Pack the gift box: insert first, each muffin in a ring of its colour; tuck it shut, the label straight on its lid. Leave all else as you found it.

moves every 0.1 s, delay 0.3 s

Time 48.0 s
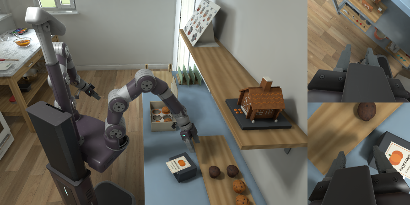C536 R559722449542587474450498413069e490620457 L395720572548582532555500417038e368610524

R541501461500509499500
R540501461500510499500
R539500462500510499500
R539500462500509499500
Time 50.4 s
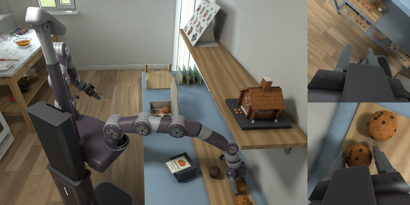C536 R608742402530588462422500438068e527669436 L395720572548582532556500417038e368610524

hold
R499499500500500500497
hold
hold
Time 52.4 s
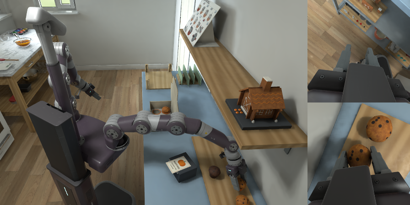C536 R607735402530588462422500438056e525662436 L395720572548582532556500417038e368610524

R464491533500493500496
R461495537500493501509
R460498539500493501500
R460499538500493501500
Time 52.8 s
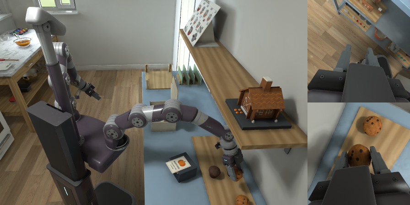C536 R600723408532587463425501434054e518644439 L395720572548582532556500417038e368610524

R461499538501493501500
R460498538501493501500
R460498538500492501500
R460499539500492501500
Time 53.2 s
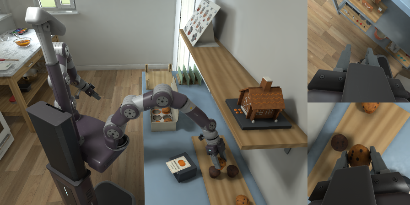C536 R583721424536587467432500426053e507630446 L395720572548582532556500417038e368610524

R460499539501493501500
R460499539501493501500
R460499538500492501500
R460499538500492501500
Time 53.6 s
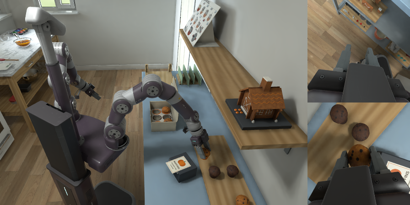C536 R567721440540587471441500419054e495622453 L395720572548582532556500417038e368610524

R460499538501493501500
R461499539501493500500
R463499540501492500500
R464500540500492501500
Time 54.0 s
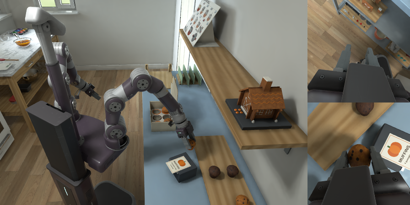C536 R550720456543587475451499413054e482618459 L395720572548582532556500417038e368610524

R467500542500492501500
R471500544501492501500
R474500546501492501500
R476500548501493501500
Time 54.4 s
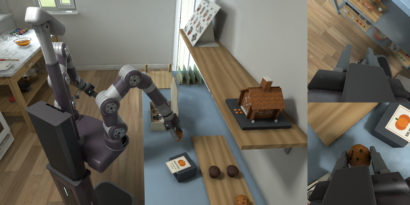C536 R532720475546587481462499408054e469616464 L395720572548582532556500417038e368610524

R480500549501493501500
R483500551501492501500
R486500553500492501500
R488501555500492501500
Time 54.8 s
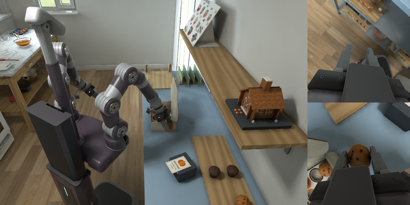C536 R522720493547587485471500404054e466616469 L395720572548582532556500417038e368610524

R488501555501492500500
R488500554501492500500
R488500555501492501500
R488500555501492501500
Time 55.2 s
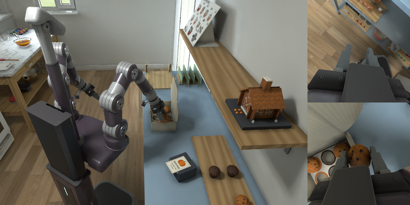C536 R516720515548587490481499402054e466619480 L395720572548582532556500417038e368610524

R488500555501491500500
R488500554501491500500
R488500554501492500500
R489500550501493500500
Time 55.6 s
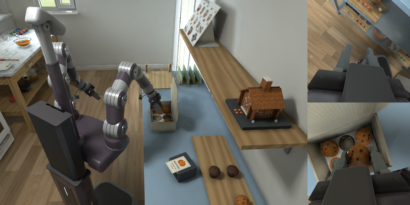C536 R511720538548587495492499400054e465624492 L395720572548582532556500417038e368610524

R493500532501495500500
hold
R499499501
hold
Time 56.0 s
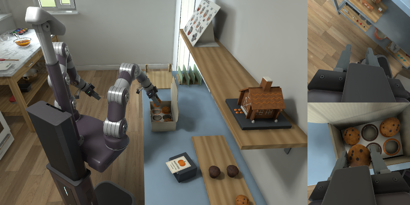C536 R507721560549587500503499400054e464632504 L395720572548582532556500417038e368610524

L500499499
R500500499501500500500
R501506499502499500500
R502516497504498500500
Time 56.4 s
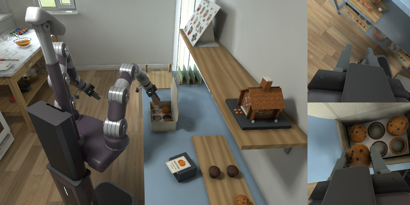C536 R506721564549587502505499400054e463634506 L395720572548582532556500417038e368610524

R501527496504498500500
R500534497
R500534499501500500500
R500529500
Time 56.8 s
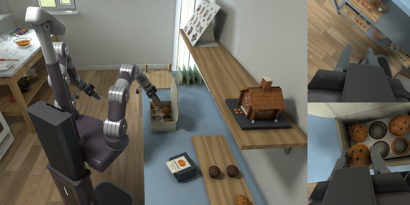C536 R506724563549587505507502400054e464634506 L395720572548582532556500417038e368610524

R500521499
R499514498
R499508498500500500512
R500503499
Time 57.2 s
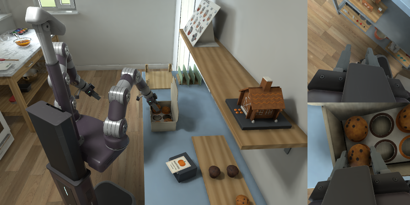C536 R506739563548587507507504400054e465642509 L395720572548582532556500417038e368610524

hold
hold
hold
hold
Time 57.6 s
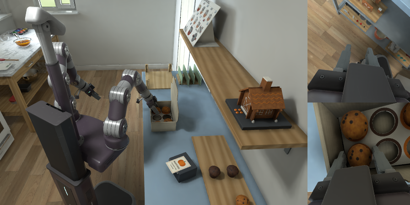C536 R506743563548587507507504400066e465645511 L395720572548582532556500417038e368610524

hold
hold
R501499498
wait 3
R500482499
R500465498
R501457493
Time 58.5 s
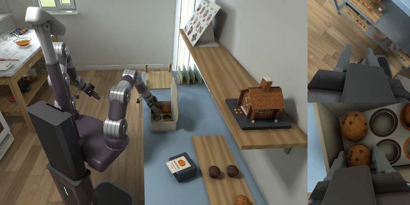C536 R506743563548587507508504400066e465645511 L395720572548582532556500417038e368610524

R504459486500501500500
R508471471500504500500
R512485457500507500500
R514493448499508500500
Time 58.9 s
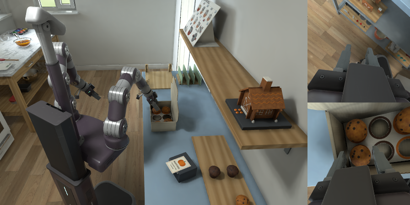C536 R507731562548587508508504400066e464637506 L395720572548582532555500417038e368610524

R515495445499508501500
R515496444499508501500
R515497444499508500500
R515497444499508500500
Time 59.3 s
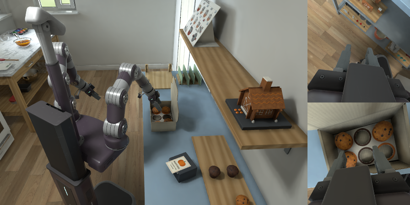C536 R511723546549587504500505400066e465627495 L395720572548582532555500417038e368610524

R515496444499507500500
R515496444499508500500
R515497445499508500500
R518497446499508500500
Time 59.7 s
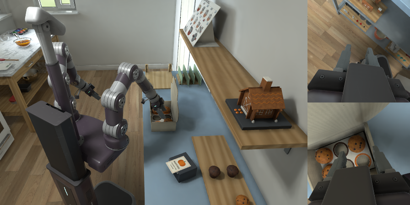C536 R517722523548588499489504401066e467621482 L395720572548582532555500417038e368610524

R520497447498508500500e507491482 Le500500499
R522498448498508500500e508493485
R524499449499508499500e509497485
R526500450499507499500
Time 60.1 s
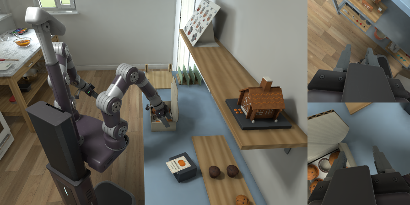C536 R524721500547588493479504402066e467618470 L395720572548582532555500417038e368610524

R528499452499507500503
R530500452499508500500
R532501453499508499500
R533501453499508499500
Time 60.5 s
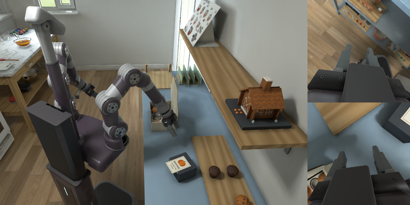C536 R535721479546588488469503405066e471616463 L395720572548582532555500417038e368610524

R533500454499508500500
R533500454499507500500
R532501454499507499500
R532500453498508499500
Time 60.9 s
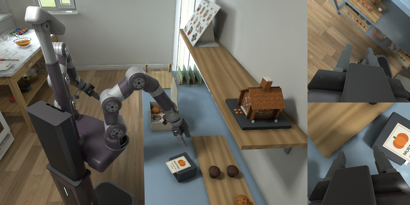C536 R548721459544588482458503409069e480617458 L395720572548582532555500417038e368610524

R532500453498508499503
R533500454499507499500
R533500454499507499500
R533500454499508500500
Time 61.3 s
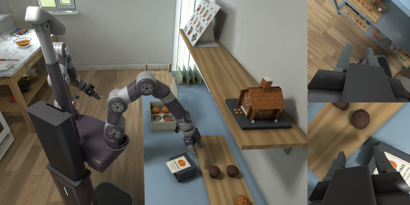C536 R562722440541588477449502414069e492620451 L395720572548582532555500417038e368610524

R532500454499508500500
R532500454499507499500
R532500454499507499500
R532501454499507499500
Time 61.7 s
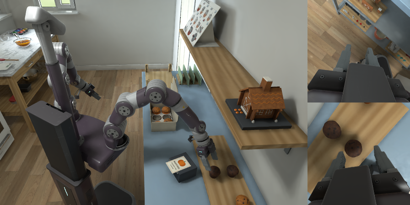C536 R578723418538588471438501421072e505628441 L395720572548582532555500417038e368610524

R531501454499507499503
R532500454499507499500
R530500458499507499500
R517500474
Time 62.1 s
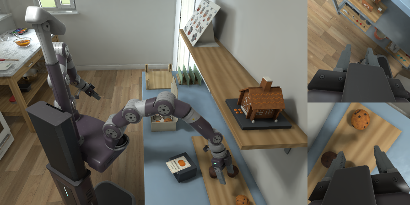C536 R590724401535588467431500427072e512637434 L395720572548582532555500417038e368610524

R505499490
hold
hold
hold
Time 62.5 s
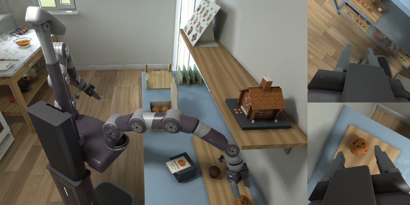C536 R601724385532588464425500434075e520653427 L395720572548582532555500417038e368610524

hold
R500500500
hold
hold
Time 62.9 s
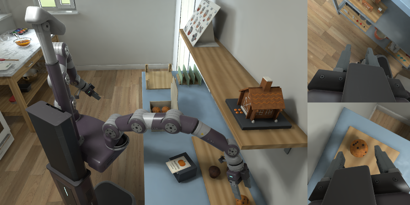C536 R601724385532587464425500434075e520653426 L395720572548582532556500417038e368610524

hold
hold
hold
R498498501
hold
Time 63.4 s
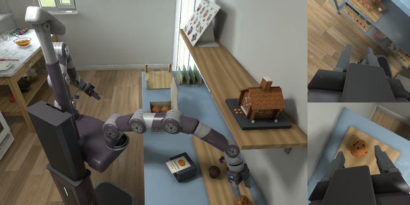C536 R602724385532587464425500434075e520653426 L395720572548582532556500417038e368610524

hold
hold
R501514498
R503529496
R504532495
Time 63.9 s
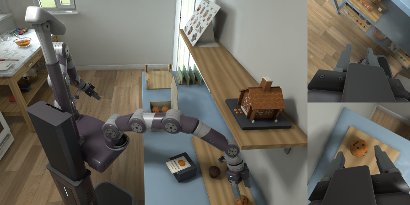C536 R601724385532587464425500434075e520653427 L395720572548582532556500417038e368610524

R505526495
R505522494
R504519494500500500497
R502512496500500500496
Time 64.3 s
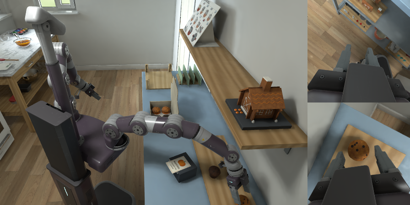C536 R603734383532588464425500434075e522661425 L395720572548582532555500417038e368610524

R501504498
R499500500500500499497
hold
R499498500500500500497
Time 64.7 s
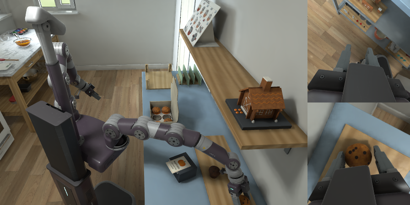C536 R605742381532588464425500434071e524671424 L395720572548582532556500417038e368610524

hold
R499499500500500500497
hold
R499499500500500500497
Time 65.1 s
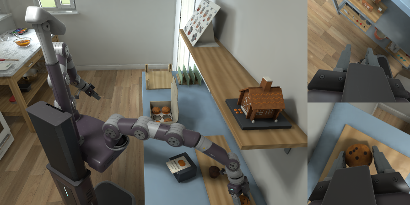C536 R605742381532588464425500434065e524671424 L395720572548582532556500417038e368610524

hold
hold
R497480500
R495462500
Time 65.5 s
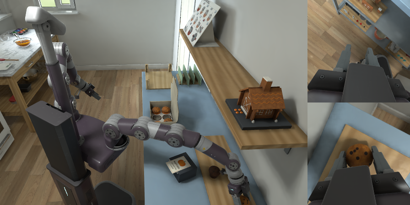C536 R605742381532588464425500434061e524672424 L395720572548582532556500417038e368610524

R493455502500500499497
R490459506500499500496
R484470518500497500509
R476483530500494500497
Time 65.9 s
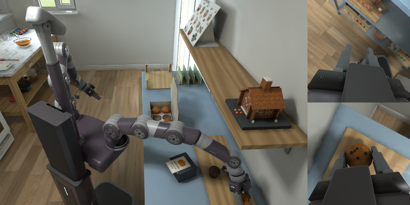C536 R605735381532588464425500434060e523665424 L395720572548582532556500417038e368610524

R471492539500493500500
R468496544500492501496
R467498546500492501509
R467498545501492501497
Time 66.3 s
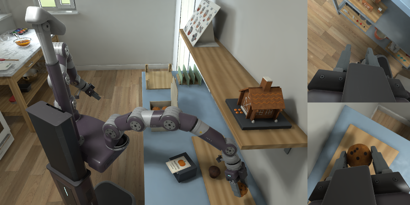C536 R598723388535587465429500430058e517646428 L395720572548582532556500417038e368610524

R467498544501492501496
R467498545501492501509
R467499546500492501500e480478520 Le500500499
R468499545500492501500
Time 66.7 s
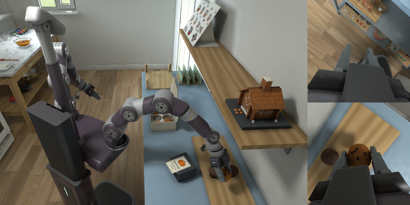C536 R585722407538587469437500422055e508631437 L395720572548582532556500417038e368610524

R468499545501492500500
R467499546501492500500
R467498546501491501500
R467499545500491501500
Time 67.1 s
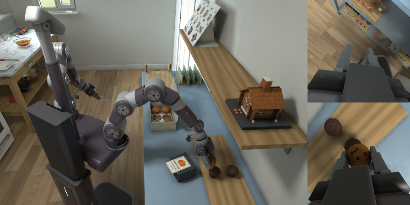C536 R571721426541587474447499415055e498622445 L395720572548582532556500417038e368610524

R467500545500492501500
R467499545501492501500
R467499546501491500500
R468499545501491500500
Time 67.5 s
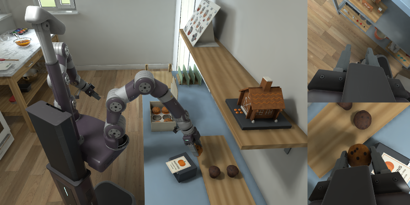C536 R556721447545587479459499409055e484618455 L395720572548582532556500417038e368610524

R468499545501492501500e483495512 Le500500499
R469499545501492501500e486494513
R470500545500491501500
R471500545500491501500
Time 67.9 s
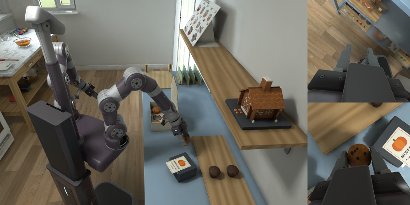C536 R544720464547587485469500405055e475617459 L395720572548582532556500417038e368610524

R472500546501492501500
R472500548501492501500
R473500550501491500500
R474500552501491500500
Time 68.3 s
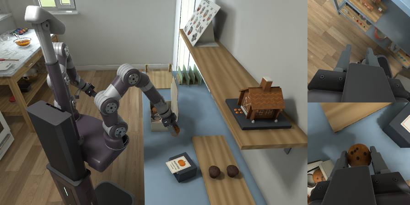C536 R531720483548587490481499402055e469615464 L395720572548582532556500417038e368610524

R475501551501491501500
R476501551501491501500
R477501551501491501500
R478500548501492500500
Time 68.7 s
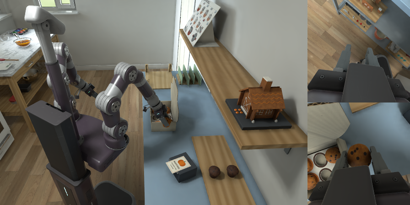C536 R519720504549587496493499400055e465616472 L395720572548582532556500417038e368610524

R486500530501495500500
hold
hold
R500499499
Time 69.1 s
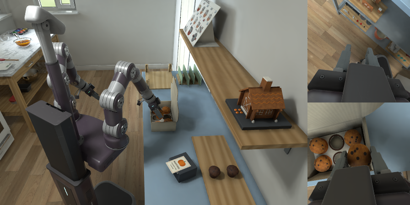C536 R510721525549587502505499400055e463619482 L395720572548582532556500417038e368610524

R499501499499500500500
R498512499497500500500
R497525499495500499500
R498533499
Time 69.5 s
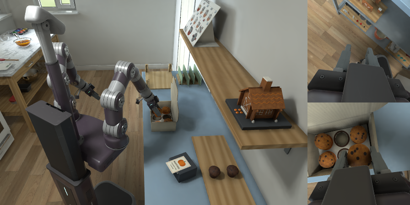C536 R508721528549587503506500400055e463619483 L395720572548582532556500417038e368610524

R499536499
R499532498
R499525498
R499517500
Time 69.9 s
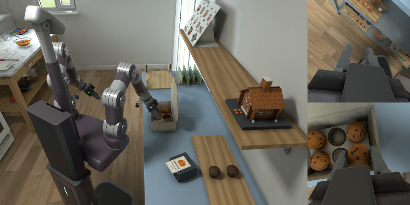C536 R508730528549587498506495400055e464625489 L395720572548582532556500417038e368610524

R500511502500500500511
R499506500
hold
R500499499
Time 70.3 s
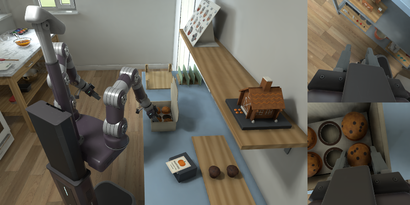C536 R508742528549587499506495400055e466633494 L395720572548582532556500417038e368610524

hold
hold
hold
hold
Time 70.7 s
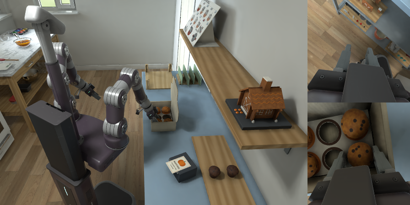C536 R508743529549587498506495400066e466635495 L395720572548582532556500417038e368610524

hold
R500499498
hold
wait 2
R500482499
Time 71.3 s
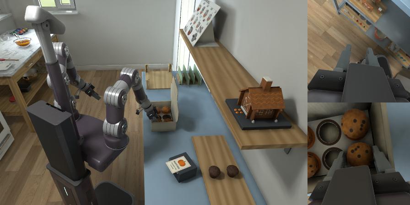C536 R508743528549587498506495400066e466635495 L395720572548582532556500417038e368610524

R501465499
R502456494
R505457487500501500500
R512470473500504500500
